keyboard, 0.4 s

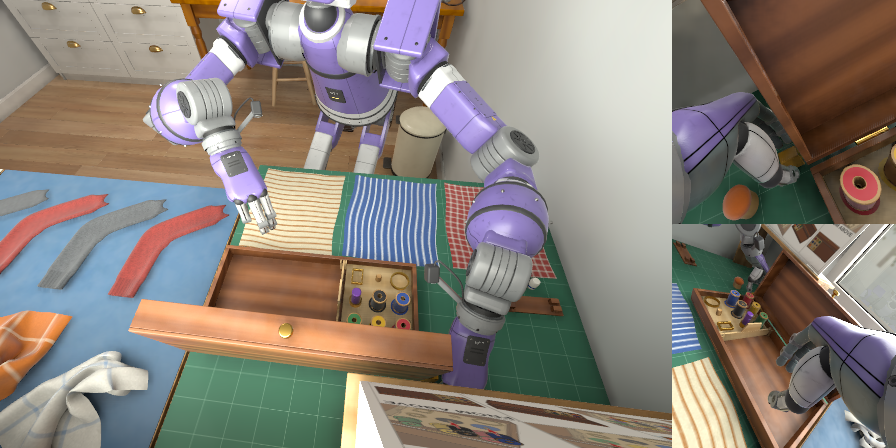R -143 476 362, 8 99 -15, 48 -17 -86, 35, tips 15 22 124, 23 72 126, 6 72 125, -10 40 66. L 164 583 106, -17 99 2, 13 0 99, 32, tips 15 -24 125, 23 -70 126, 7 -71 125, -10 -41 66. Base. Camera 1379, 0 81 59, 100 0 0

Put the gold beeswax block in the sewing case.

R> x1 L> a1 f6 x1
